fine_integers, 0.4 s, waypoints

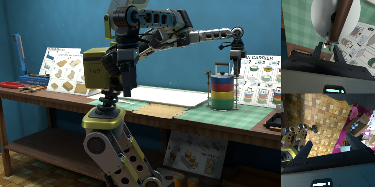R 160 -554 1116, 0 0 -100, 0 -100 0, 110. L 587 342 988, 0 0 -100, 40 92 0, 37. Base. Camera 332 -1577 1349, -13 96 -23, 99 12 -5
16010,-55358,111619,31416,-1,0,11000,58726,34248,98822,6411,30752,6,3685,0,0,0

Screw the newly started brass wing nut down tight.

16012,-55362,111617,31416,-1,-1,11000,58756,34178,98801,6409,30753,7,0,-8,-1,1
